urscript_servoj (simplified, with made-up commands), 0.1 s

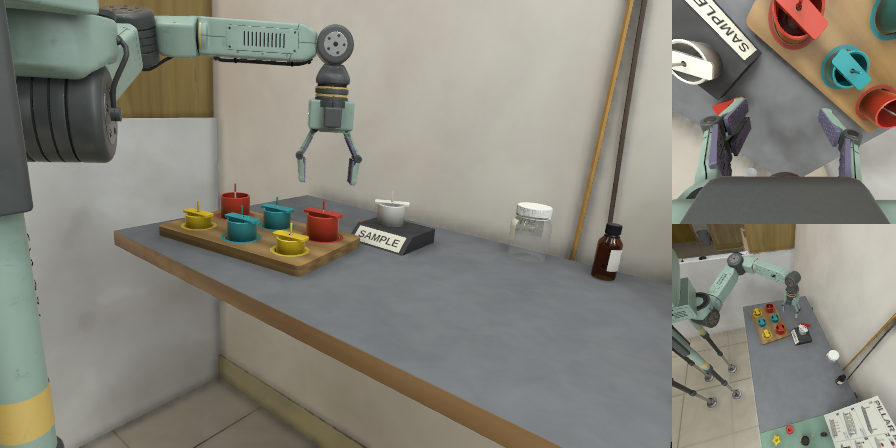R joints -49 107 87 101 72 90 -93, 720 -28 109, -1 0 -100, -65 76 1, 88. Torso joints 598. Base. Camera -43 -545 273, 81 52 -27, 55 -83 6
servoj([-0.8617, 1.8761, 1.5106, 1.7679, 1.2537, 1.5733, -1.6181])
rq_move(69)
set_torso([0.598])
set_base([0.000, 0.000, 0.0000])

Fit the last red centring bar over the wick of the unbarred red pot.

servoj([-0.7186, 1.8669, 1.5785, 1.6116, 1.2762, 1.5493, -1.7458])
set_base([0.000, 0.000, -0.0001])
